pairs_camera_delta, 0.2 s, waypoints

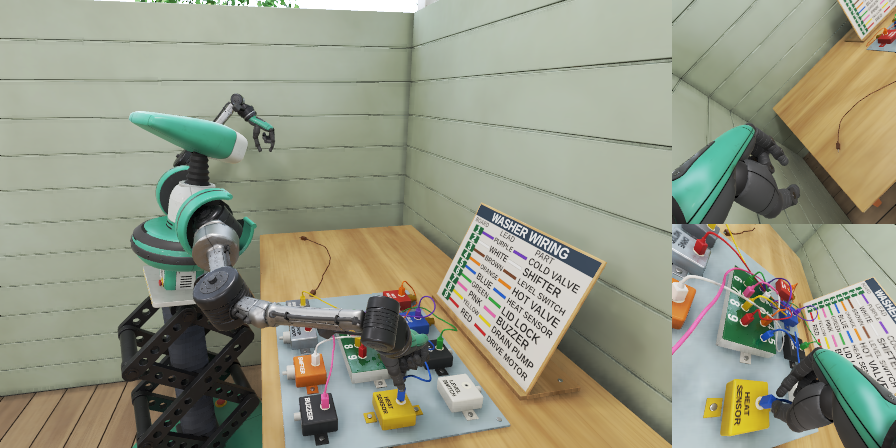R 124 293 727, 19 93 30, 33 -35 88, 0, tips 15 36 124, 16 56 125, 6 43 74, -10 40 66, -21 39 60. L -298 -317 1629, 0 95 31, -100 0 2, 16, tips 15 -25 124, 16 -68 125, 7 -43 74, -10 -40 65, -21 -39 60. Base. Camera 594, 0 -95 -32

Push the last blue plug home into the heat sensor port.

R: position x=+1 y=+1 z=+0 rotation rx=+1.6 ry=+0.1 rz=-0.2 grip=+1 thumb thumb_x=+0 thumb_y=+1 thumb_z=+0 index index_x=-1 index_y=+0 index_z=+0 middle middle_x=+0 middle_y=+0 middle_z=+1 ring ring_x=+0 ring_y=+0 ring_z=-1 little little_x=+0 little_y=+1 little_z=+0 | L: position x=+0 y=+0 z=+0 grip=-1 thumb thumb_x=+0 thumb_y=-1 thumb_z=+0 index index_x=+0 index_y=+0 index_z=+0 middle middle_x=+0 middle_y=+0 middle_z=+0 ring ring_x=+0 ring_y=+0 ring_z=+0 little little_x=+0 little_y=+0 little_z=+0 | base forward=+0 left=+0 turn_left=+0.0
